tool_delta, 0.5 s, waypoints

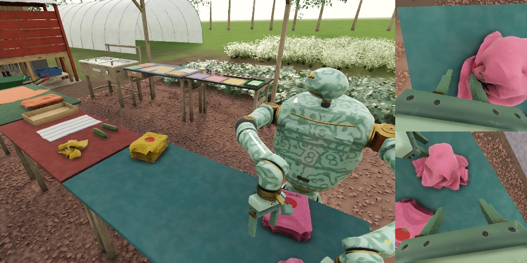R 198 589 436, -5 98 -17, -87 -12 -47, 80. L 353 739 291, -31 94 -14, -55 -6 83, 40. Base. Camera 786, -1 48 88, 100 2 0

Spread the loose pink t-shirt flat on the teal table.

L494501512 B500500500
